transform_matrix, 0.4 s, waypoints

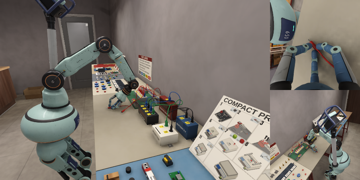R 323 60 15, -69 8 -72, 72 -9 -69, 14, tips 0 -18 146, 12 5 145, -13 5 145. Base. Camera 236 -956 499, 25 91 -33, 96 -27 -1
matrix: 0.120 0.717 -0.687 0.323 0.993 -0.088 0.082 0.060 -0.001 -0.692 -0.722 0.015; gripper: 0.014; thumb: 0.000 -0.018 0.146; index: 0.012 0.005 0.145; middle: -0.013 0.005 0.145
base: 0.000 0.000 0.000

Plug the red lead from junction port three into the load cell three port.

matrix: 0.120 0.717 -0.687 0.323 0.993 -0.088 0.082 0.060 -0.002 -0.692 -0.722 0.013; gripper: 0.000; thumb: 0.000 -0.014 0.147; index: 0.001 0.001 0.140; middle: -0.003 0.002 0.142
base: 0.000 -0.001 0.000
